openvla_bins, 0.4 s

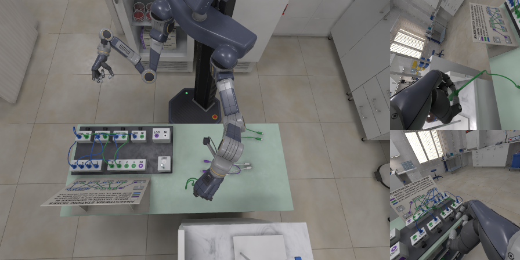R -482 -266 1112, 38 84 38, -85 48 -23, 17, tips 17 25 106, 17 69 108, 6 44 74, -10 40 66, -21 39 59. L 46 239 785, 18 62 77, 82 -52 23, 2, tips 18 -34 106, 19 -57 108, 7 -45 63, -10 -43 56, -22 -42 51. Base. Camera 1963, 4 -36 -93

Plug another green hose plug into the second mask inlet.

171 153 128 127 125 117 45 128 128 128 128 128 128 128 128 128 128 128 128 128 128 128 126 114 107 131 131 147 0 128 128 128 128 128 128 128 128 128 128 128 128 128 128 128 128 128 128
